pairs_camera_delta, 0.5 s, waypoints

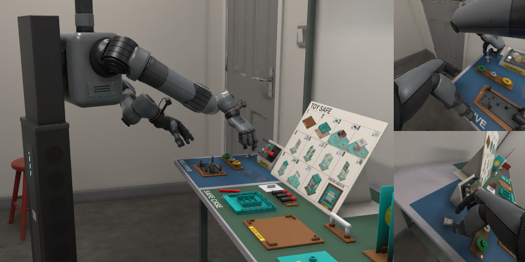R 212 66 1854, 15 94 30, 50 19 -85, 15, tips 16 24 124, 25 68 125, 6 44 75, -13 40 67. L -49 42 1761, 54 84 -4, -29 14 -95, 96, tips 17 13 122, 29 -106 123, 6 -107 125, -18 -107 121. Base. Camera 508, 0 -98 -21

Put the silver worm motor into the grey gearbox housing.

R: position x=+6 y=+31 z=+12 rotation rx=+0.0 ry=-0.6 rz=+0.4 thumb thumb_x=+0 thumb_y=+0 thumb_z=+0 index index_x=+0 index_y=+0 index_z=+0 middle middle_x=+0 middle_y=+0 middle_z=+0 ring ring_x=+0 ring_y=+0 ring_z=+0 | L: position x=+0 y=+0 z=+0 | base forward=+0 left=+0 turn_left=+0.0
